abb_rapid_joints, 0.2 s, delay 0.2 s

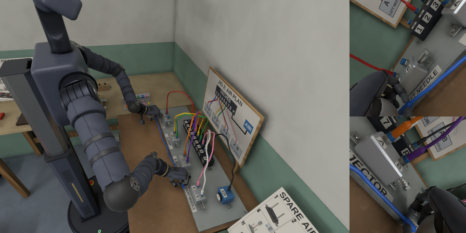R joints 13 70 -69 114 -19 -66 93, 389 -413 11, 14 -37 -92, 96 -18 22, 1, tips 18 35 106, 19 56 108, 6 45 63, -10 43 56, -22 42 51. L joints 51 27 -104 107 -6 -88 85, 460 89 31, 27 30 -92, -96 18 -22, 1, tips 17 -34 106, 18 -57 108, 7 -44 67, -10 -41 59, -21 -40 54. Torso joints 787. Base. Camera 97 -815 843, 38 68 -63, 89 -46 4
T_ROB_R: MoveAbsJ [13.4,70.2,-69.3,113.7,-19.0,-66.4,92.8], vmax, fine, tool0;
T_ROB_R: g_MoveTo 1.3;
T_ROB_R: Set_thumb [18.2,34.5,105.6];
T_ROB_R: Set_index [19.2,56.5,107.7];
T_ROB_R: Set_middle [6.2,45.2,62.6];
T_ROB_R: Set_ring [-9.9,42.8,55.7];
T_ROB_R: Set_little [-21.7,42.3,51.1];
T_ROB_L: MoveAbsJ [51.3,26.8,-104.4,106.9,-6.1,-88.5,84.8], vmax, fine, tool0;
T_ROB_L: g_MoveTo 1.3;
T_ROB_L: Set_thumb [17.2,-34.3,105.9];
T_ROB_L: Set_index [18.4,-56.9,108.1];
T_ROB_L: Set_middle [6.7,-44.2,66.8];
T_ROB_L: Set_ring [-9.5,-41.4,59.1];
T_ROB_L: Set_little [-21.2,-40.1,53.8];
Set_torso [786.8];
Set_base [0.0,0.0,0.0];

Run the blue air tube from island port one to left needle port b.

T_ROB_R: MoveAbsJ [13.8,67.9,-69.6,112.7,-19.2,-70.2,89.8], vmax, fine, tool0;
T_ROB_R: g_MoveTo 0.0;
T_ROB_R: Set_thumb [18.2,36.0,105.6];
T_ROB_R: Set_index [18.9,54.0,106.1];
T_ROB_R: Set_middle [6.2,44.0,66.1];
T_ROB_R: Set_ring [-9.8,41.7,58.7];
T_ROB_R: Set_little [-21.2,41.1,52.6];
T_ROB_L: MoveAbsJ [51.3,26.7,-104.4,106.8,-6.0,-88.4,84.7], vmax, fine, tool0;
T_ROB_L: g_MoveTo 0.0;
T_ROB_L: Set_thumb [16.5,-35.2,105.1];
T_ROB_L: Set_index [18.7,-54.0,106.8];
T_ROB_L: Set_middle [6.6,-44.2,67.9];
T_ROB_L: Set_ring [-10.5,-41.4,60.2];
T_ROB_L: Set_little [-21.2,-40.1,54.8];
